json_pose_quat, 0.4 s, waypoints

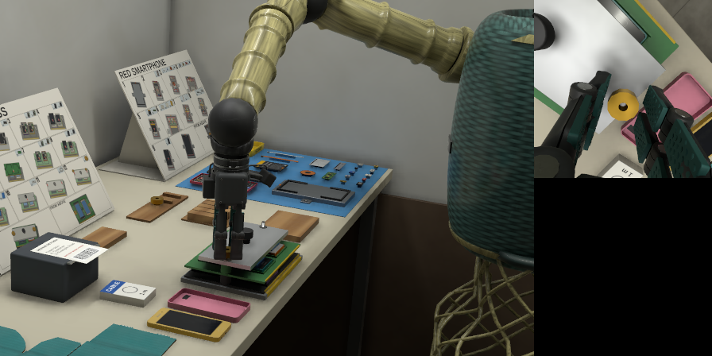R 608 362 889, -1 0 -100, -24 97 1, 36. Base. Camera 373 1862 1494, 11 -95 -30, -99 -13 7
{"arm": {"position": [0.608, 0.362, 0.889], "rotation": [0.006, 0.121, -0.993, -0.003], "gripper": 0.036}, "base": [0.000, 0.000, 0.000]}

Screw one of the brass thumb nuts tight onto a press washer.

{"arm": {"position": [0.607, 0.362, 0.888], "rotation": [0.005, 0.522, -0.853, -0.003]}, "base": [0.000, 0.000, 0.001]}
